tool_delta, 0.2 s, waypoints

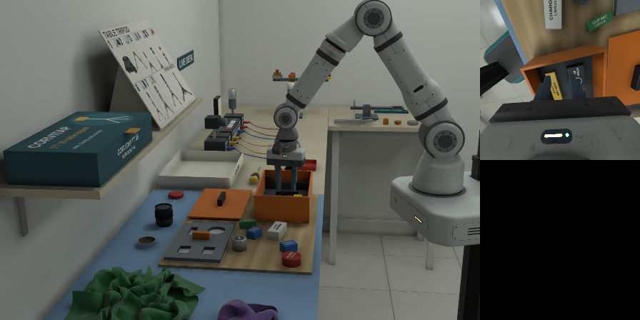R 129 627 1743, 0 100 0, -96 0 29, 36. Base. Camera 743, -1 29 96, 100 2 0

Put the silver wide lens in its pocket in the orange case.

R641544492500500547500 B500500500
